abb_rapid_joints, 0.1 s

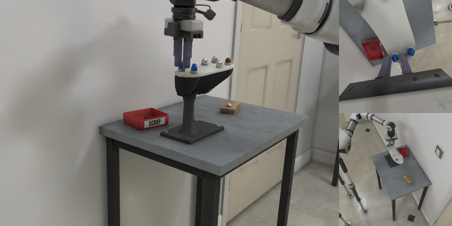R joints -31 108 87 111 72 85 -136, 649 -203 214, 0 -1 -100, -84 55 -1, 25. Torso joints 616. Base. Camera 369 862 392, 27 -92 -28, -96 -29 3
MoveAbsJ [-31.4,108.4,87.2,111.0,72.0,85.4,-136.3], vmax, fine, tool0;
g_MoveTo 24.7;
Set_torso [615.8];
Set_base [0.0,0.0,0.0];

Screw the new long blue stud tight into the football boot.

MoveAbsJ [-31.4,108.4,87.2,111.1,72.0,85.4,-136.0], vmax, fine, tool0;
g_MoveTo 0.0;
Set_base [0.1,0.0,0.0];
